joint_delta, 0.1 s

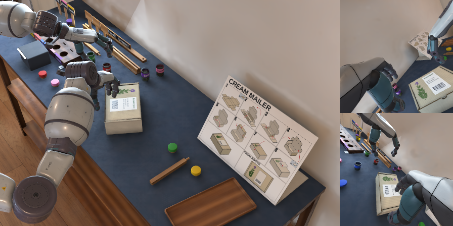R joints 86 27 -64 98 55 -71 23, 758 58 197, -1 0 -100, 76 65 0, 69, tips 21 13 153, 30 102 155, 5 103 155. L joints 73 62 -54 110 40 -46 41, 794 288 228, 36 -9 -93, -90 22 -37, 70, tips 21 -12 153, 30 -103 155, 6 -103 155. Torso joints 489. Base. Camera 592 -1150 1324, 24 66 -71, 94 -34 0

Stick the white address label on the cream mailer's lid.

done
